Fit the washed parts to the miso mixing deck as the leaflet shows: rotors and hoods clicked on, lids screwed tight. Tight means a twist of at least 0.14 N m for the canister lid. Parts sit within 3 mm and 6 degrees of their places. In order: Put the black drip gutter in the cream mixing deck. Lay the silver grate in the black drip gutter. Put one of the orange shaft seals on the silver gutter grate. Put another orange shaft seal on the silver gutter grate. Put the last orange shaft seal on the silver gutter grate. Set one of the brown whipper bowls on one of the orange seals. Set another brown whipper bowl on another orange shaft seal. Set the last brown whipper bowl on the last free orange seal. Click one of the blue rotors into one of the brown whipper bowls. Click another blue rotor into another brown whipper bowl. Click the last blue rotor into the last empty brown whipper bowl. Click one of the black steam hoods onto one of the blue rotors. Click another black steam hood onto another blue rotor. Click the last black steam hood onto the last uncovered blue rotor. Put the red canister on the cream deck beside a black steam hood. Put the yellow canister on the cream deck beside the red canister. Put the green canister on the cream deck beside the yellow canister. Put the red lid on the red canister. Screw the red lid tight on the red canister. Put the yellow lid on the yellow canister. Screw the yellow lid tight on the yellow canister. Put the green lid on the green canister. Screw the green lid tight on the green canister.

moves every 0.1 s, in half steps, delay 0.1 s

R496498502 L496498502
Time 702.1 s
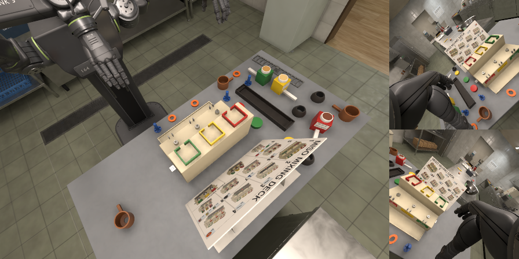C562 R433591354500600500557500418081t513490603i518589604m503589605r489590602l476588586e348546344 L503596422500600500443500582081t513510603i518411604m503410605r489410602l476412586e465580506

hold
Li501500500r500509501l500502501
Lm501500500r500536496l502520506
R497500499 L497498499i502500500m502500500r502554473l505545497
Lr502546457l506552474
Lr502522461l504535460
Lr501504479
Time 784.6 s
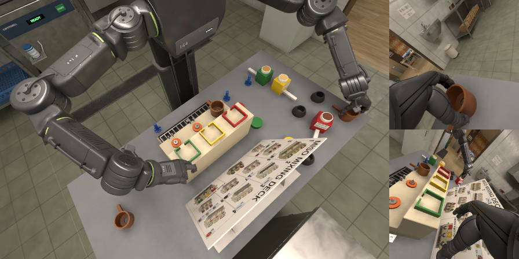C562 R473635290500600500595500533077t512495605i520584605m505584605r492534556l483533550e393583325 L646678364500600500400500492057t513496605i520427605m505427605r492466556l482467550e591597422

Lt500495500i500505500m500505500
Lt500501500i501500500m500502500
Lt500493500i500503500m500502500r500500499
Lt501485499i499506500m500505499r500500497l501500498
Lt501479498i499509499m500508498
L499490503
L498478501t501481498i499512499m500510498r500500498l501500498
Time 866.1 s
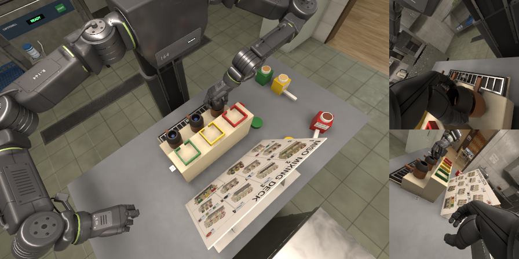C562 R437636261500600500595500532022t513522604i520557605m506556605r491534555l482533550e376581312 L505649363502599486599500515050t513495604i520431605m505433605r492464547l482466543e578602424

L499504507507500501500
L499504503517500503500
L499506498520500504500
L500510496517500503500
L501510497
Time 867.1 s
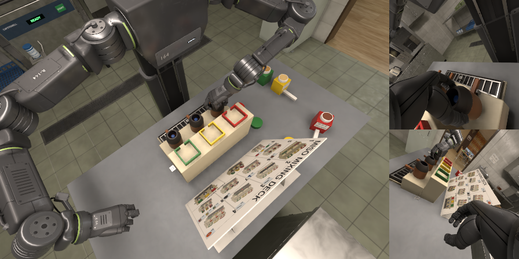C562 R437636261500600500595500532022t513522604i520557605m506556605r491534555l482533550e376581312 L505652363500600498599500515050t513495604i520432605m505433605r492464547l482466543e577603420

L501500502t500493500i500503500m500504499
Lt500501500i500499500m500499500l500501500
Lt500501500l500501500
Lt500501500i500498500m500498500
Lt500502500i500498500m500498500
Lt500504500i500495500m500495500r500500501
Lt500506500i500492500m500490500r500502502l501500503
Lt500503500r500502505
Lt500499500r500501504l501501505
L500490504t500501500i500495500m500495500r500500503
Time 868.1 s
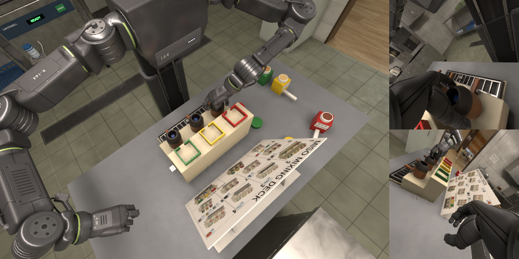C562 R437636261500600500595500532022t513522604i520557605m506556605r491534555l482533550e376581312 L505652363500600498599500515067t513502604i520423605m505423605r492466549l482467545e577603420

L500472504t500503500i500495500m500495500r500500502
L504450503r500500502l500500502
L507434501500496500500
L526430498500482500500r500500502
L556436496500462500500l500500501
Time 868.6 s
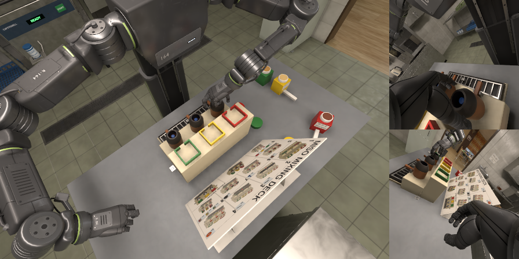C562 R437636261500600500595500532022t513522604i520557605m506556605r491534555l482533550e376581312 L505645363500600498599500516075t513505604i520417605m505417605r492466554l482467549e578600420

L593444494500438500500
L630450491500414500500r500500501
L656456489500398500500e514454623
L670464487501388502500e505454614
L675478484500384500500
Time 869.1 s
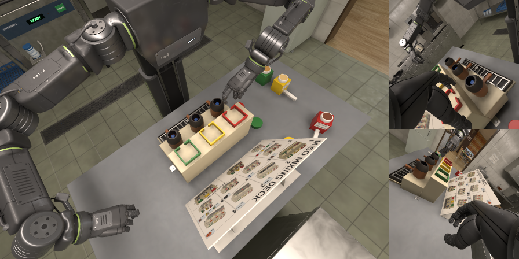C562 R437636261500600500595500532022t513522604i520557605m506556605r491534555l482533550e376581312 L525634361501600499582500557075t513505604i520417605m505417605r492466555l482467550e582592437

L677492483500382500500
L678506485500382500500
L676520486500382500500
L674536487499384498500
L672550486499386498500
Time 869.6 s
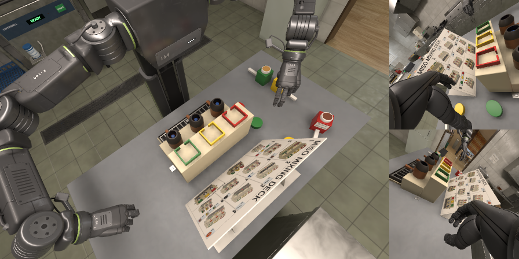C562 R437636261500600500595500532022t513522604i520557605m506556605r491534555l482533550e376581312 L557632358500600500521500598075t513505604i520417605m505417605r492466555l482467550e581587453

L667564486499388498500
L663574486499390498500
L654582486498396496500e502536441
L646588488498402496500e500538428
L623582490500416496500
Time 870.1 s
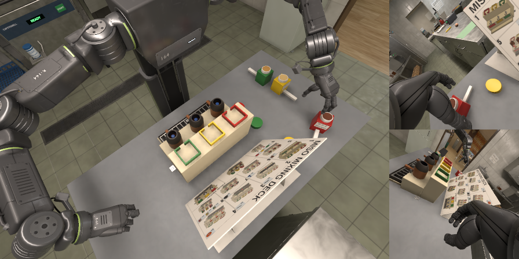C562 R437636261500600500595500532022t513522604i520557605m506556605r491534555l482533550e376581312 L595645354498600500438499579075t513505604i520417605m505417605r492466556l482467550e582592448

L590568493500436496500
L556546496500460496500
hold
L510510502501492497500
hold
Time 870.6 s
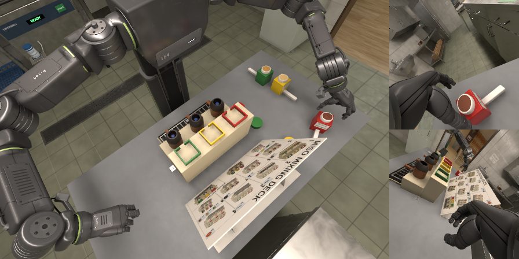C562 R437636261500600500595500532022t513522604i520557605m506556605r491534555l482533550e376581312 L614657353500600500411500546075t513505604i520417605m505417605r492466556l482467550e581598438

hold
L500500500
L500502500t500497500i500503500m500503500
L498514501497502499500t500494500i500505500m500505500
L496532502497506499500i500505500m500505500
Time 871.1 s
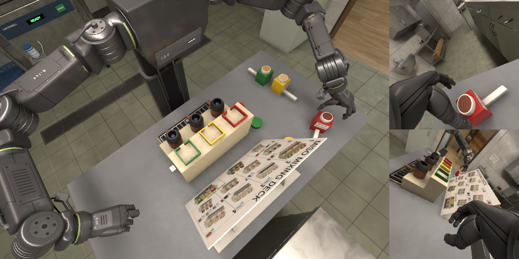C562 R437636261500600500595500532022t513522604i520557605m506556605r491534555l482533550e376581312 L614658353500600500411500545074t513504604i520418605m505417605r492466556l482467550e581598437

L496552502t500495500i500505500m500505500
L496564502500506500500t500495500i500505500m500505500
L498560501t500494500i500505500m500505500
L499546503t500495500i500505500m500505500
L499526503t500499500i500505500m500505500
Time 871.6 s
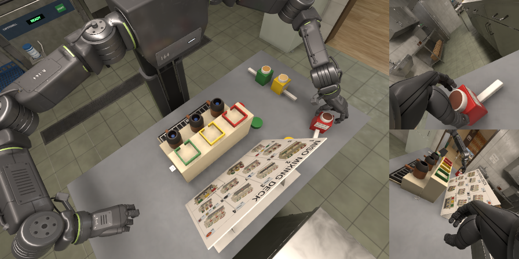C562 R437636261500600500595500532022t513522604i520557605m506556605r491534555l482533550e376581312 L614668352500600500412500548058t513496604i520426605m505425605r492466556l482467550e580603436

L499512503t500501500i500505500m500505500
Lt500498500i500501500m500501500
Lt500485499i499505500m500504499r500500499l500500499
Lt501473496i499510499m500509498r500500497l501500498
Lt502467494i499514499m500513498
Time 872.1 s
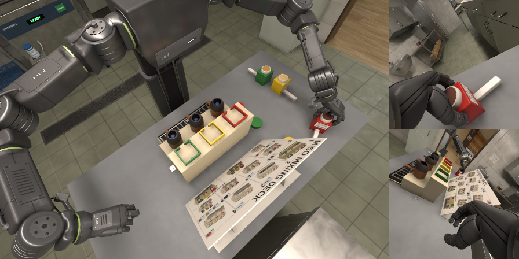C562 R437636261500600500595500532022t513522604i520557605m506556605r491534555l482533550e376581312 L614671352500600500412500548052t513494604i520429605m505429605r492466555l482467550e579604435

Li499515498m500514497l501500498
Lt503468493i499517498m499516497r500500498l501500498
L499492503r500500498
L498478501r500500498l500500498
L488458499500508500500r500500498l500500498
L472438494500520500500
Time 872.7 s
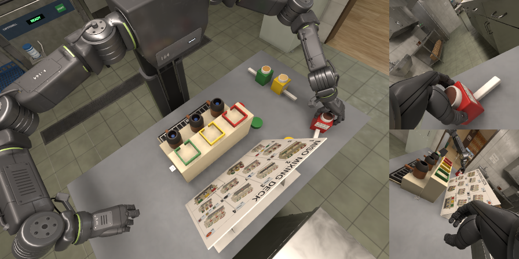C562 R437636261500600500595500532022t513522604i520557605m506556605r491534555l482533550e376581312 L614670352500600500412500548050t513492604i520429605m505429605r492466551l483467546e579604436

L447418488500538500500r500500498l500500498e512460523
L421398481500554500500
L401386476500570500500
L386380472500580500500r499499499l500499499
L377382469500586500500
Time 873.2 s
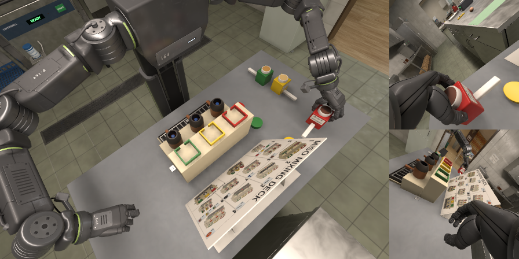C562 R437636261500600500595500532022t513522604i520557605m506556605r491534555l482533550e376581312 L600652349501600500433501574050t513492604i520429605m505429605r492466549l482467544e581596441

L370386469501592502500
L365394467501596502500
L359402463499600503500t502468493r500499499l500499500e505468462
L353414461498604501500e504470445
L346424460498608501500
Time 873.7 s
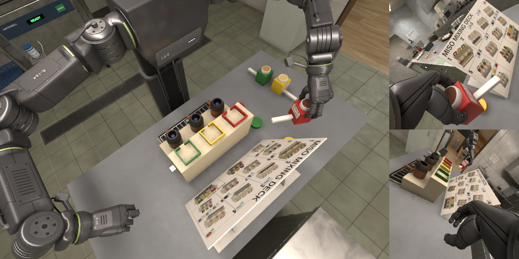C562 R437636261500600500595500532022t513522604i520557605m506556605r491534555l482533550e376581312 L573630341501600500492500600050t513492605i520429605m505429605r491465548l482466543e583589440

L342440460500612500500
L338456458501614502500
L339474460499614503500
L344490460499610503500
L362502466499596503500
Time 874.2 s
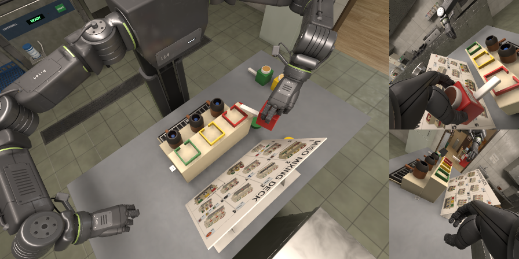C562 R437636261500600500595500532022t513522604i520557605m506556605r491534555l482533550e376581312 L542621332501600500565499576050t513492605i520429605m505429605r491465547l482466543e581586421

L394506475498574501500
L433506487498548501500e471504438
L467504496e484502468
L487500502e493500486
Le497500495
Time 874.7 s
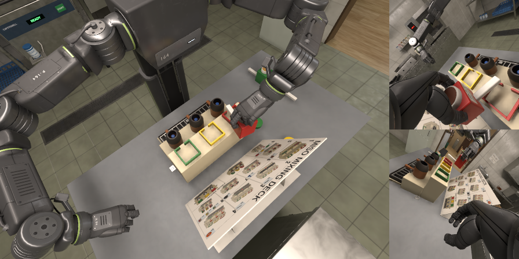C562 R437636261500600500595500532022t513522604i520557605m506556605r491534555l482533550e376581312 L524622328501600499591500542050t513492605i520429605m505429605r491465547l482466543e574589404

hold
hold
B500499501
B496495510
B489486527
B482477544
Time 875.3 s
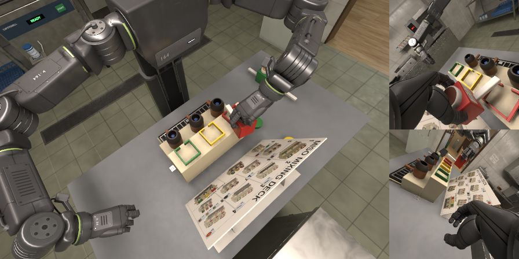C562 R438636261500600500594500533022t513522604i520557605m506556605r491534555l482533550e376581311 L524622328500600499590500543050t513492605i520429605m505429605r491465547l482466543e573589404

B478470556
B476468560
B477470557
B481475547
B488484531
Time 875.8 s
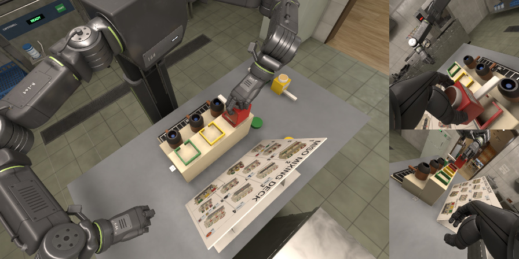C562 R449636259500600500586500551022t513522604i520557605m506556605r491534555l482533550e380581297 L521622342501600499580500560050t513492605i520429605m505429605r491465547l482466543e556589426

B495493513
hold
hold
hold
hold
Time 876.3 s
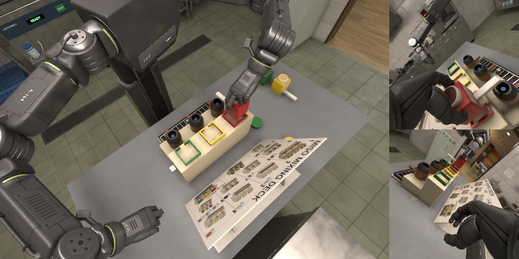C562 R454636259500600500583500556022t513522604i520557605m506556605r491534555l482533550e382581293 L521622346500600499577500564050t513492605i520429605m505429605r491465547l482466543e550589432

hold
hold
hold
hold
L497506504
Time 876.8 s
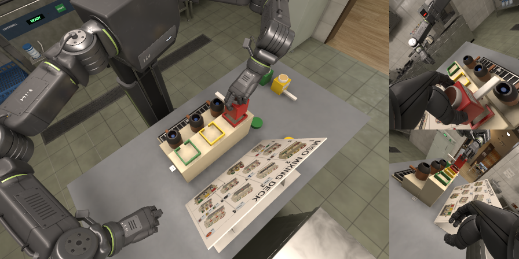C562 R454636259500600500583500555022t513522604i520557605m506556605r491534555l482533550e382581293 L520622346501600499577500564050t513492605i520429605m505429605r491465547l482466543e550589432

L495516503500502500500
L495522503
L496522502
L499514503
hold
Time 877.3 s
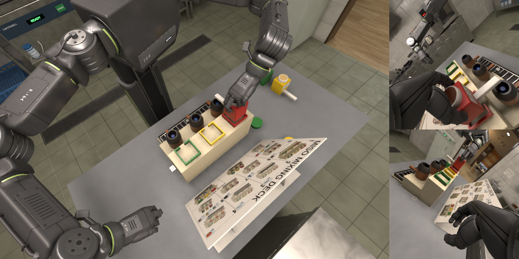C562 R454636259500600500583500555022t513522604i520557605m506556605r491534555l482533550e382581293 L520625346501600499577500563050t513492605i520429605m505429605r491465547l482466543e549591432

hold
hold
L499500503
L500502504
L501506506501502502500
L502510508
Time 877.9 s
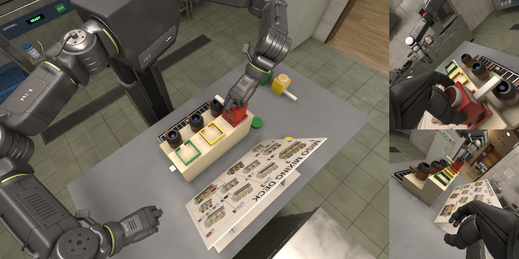C562 R454636259500600500583500555022t513522604i520557605m506556605r491534555l482533550e382581293 L520627346501600499577500563050t513492605i520429605m505429605r491465547l482466543e549591432

L501512506
L500512504
L499512503
L499512503
L499512503t501468493i498517498m501516497r500499499l500499499
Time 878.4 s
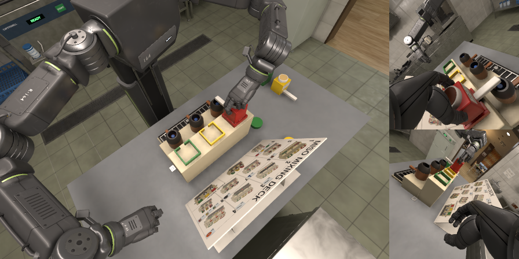C562 R454636259500600500583500555022t513522604i520557605m506556605r491534555l482533550e382581293 L520630346500600500578500563050t513492605i520429605m505429605r491465547l482466543e549593432

L499512503
L499512503
L499510503
L499506503
L499498503
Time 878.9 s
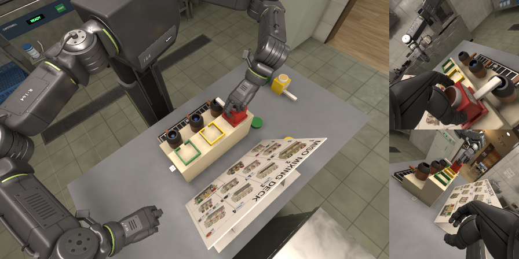C562 R454636259500600500583500555022t513522604i520557605m506556605r491534555l482533550e382581293 L520632346500600500578500563050t512492604i520430605m506429605r492464547l482465542e549594432

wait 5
Lt502475496i499513499m499512498
L500496504t501492500i500504500m500504500
Lt500501500i500499500m500499500
Lt500501500i500499500
L499498503t500501500i500498500m500498500
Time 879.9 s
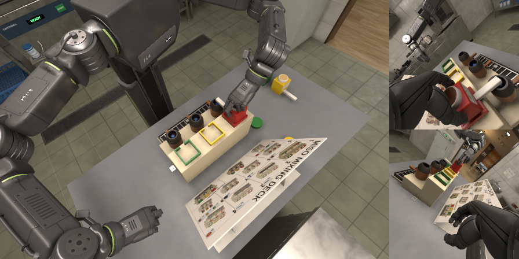C562 R454636259500600500583500555022t513522604i520557605m506556605r491534555l482533550e382581293 L520632346500600500578500563053t512494605i520428605m506428606r492464547l482465542e549594432

Lt500502500i500498500m500498500
Lt500506500i500494500m500494500r500501501l500501501
Lt500508500i500493500m500493500l501502502
Lt501505500i500496500m500496500r500502505l500501503
Lt501501500r500501504l501501505
L500490504t501503500i500496500m499496500
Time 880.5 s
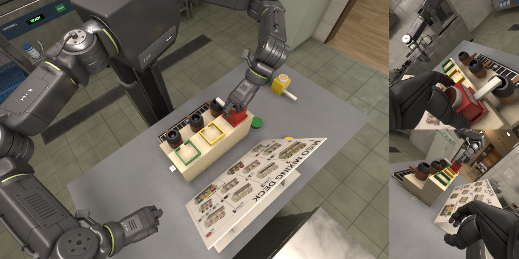C562 R454636259500600500583500555022t513522604i520557605m506556605r491534555l482533550e382581293 L520632346500600500578500563068t512502605i520421605m506421606r492465548l482466544e549594432

L500472504t500503500r500499503l500500503
L499446503r500500503l500500501
L499420503l500500501e507442492
L504412507500494500500l500500501e509434500
L513422518500480500500r500500501e511442521
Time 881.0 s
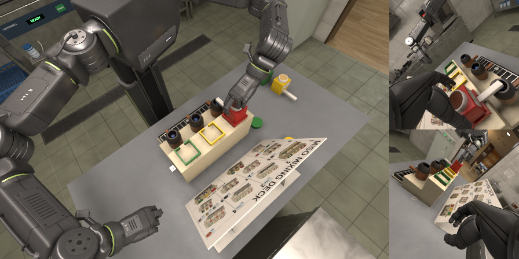C562 R454636259500600500583500555022t513522604i520557605m506556605r491534555l482533550e382581293 L520625346500600500578500563075t513505605i520417605m505417606r492466554l482466548e549590432

L529450532500458500500r500500501e512462556
L550480551500432500500
L566506565500410500500
L573522575498396501500
L578530580498390501500
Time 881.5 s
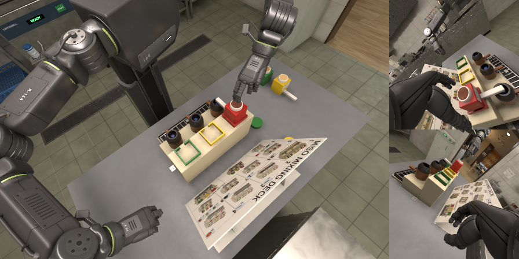C562 R454636259500600500583500555022t513522604i520557605m506556605r491534555l482533550e382580293 L527616353500600500553500585075t512505605i520417605m505417606r492466555l482466549e552582444

L578532580498388501500
L578538580500386500500
L580542579500386500500
L580546579500384500500e487508558
L580550581500384500500
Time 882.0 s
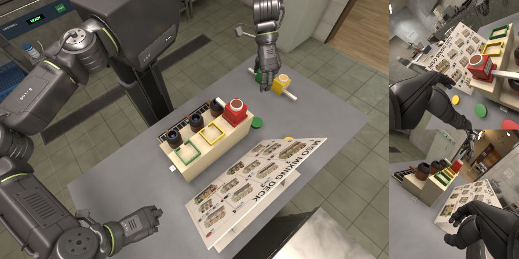C562 R454636259500600500583500555022t513522604i520557605m506556605r491534555l482533550e382580293 L544623369500600500476500597075t512505605i520417605m505417606r492466555l482466549e550582466

L580554581500384500500
L580558581499384498500e496506513
L581564578501384497500e503490496
L581568578502384499500e509468478
Re504502498 L581572578502384499500e514444457
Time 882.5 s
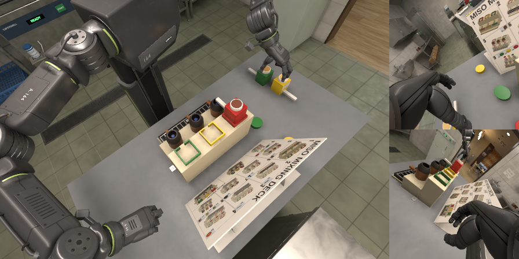C562 R454636259500600500583500555022t513522604i520557605m506556605r491534555l482533550e382581293 L560635385499600499412500548075t512505605i520417605m505417606r492466555l482466549e548584472

L582574580502384499500e515432441
L583576581504386498500e515440428
L580576581504390498500e513458427
L569566571504404498500e511474423
L552550555504426498500e507488443
